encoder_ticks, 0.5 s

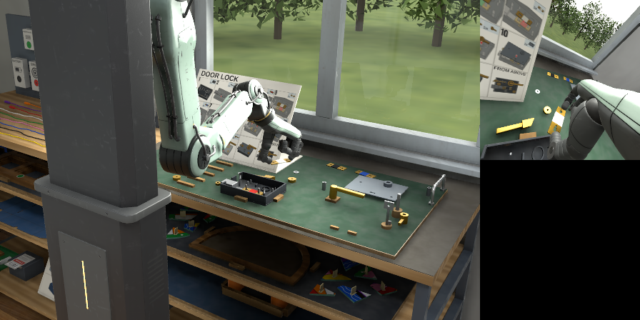R joints -8 4 102 -22 -76 42, 602 11 101, 4 4 -100, 83 -56 1, 35, tips 20 19 134, 21 93 135, 8 53 76, -13 51 68. Torso joints 807. Base. Camera -800 -758 735, 78 51 -37, 55 -83 1
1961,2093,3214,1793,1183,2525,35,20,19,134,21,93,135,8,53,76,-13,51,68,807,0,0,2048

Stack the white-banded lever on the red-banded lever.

1872,2088,3207,1667,1049,2812,20,20,32,131,23,80,131,8,53,76,-13,51,68,807,0,0,2048
